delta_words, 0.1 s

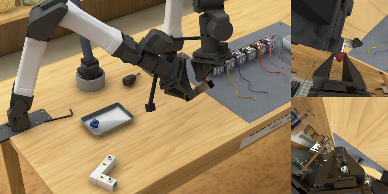R 145 887 1192, 81 58 10, -55 71 44, 25. L 182 833 1225, 14 97 -21, 60 8 80, 28. Camera 986, 1 60 80, 100 -2 0

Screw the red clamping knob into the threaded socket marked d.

R right 0 tipaway 0 close 10 L right 0 tipaway 6 cw 9 tipright 5 open 15
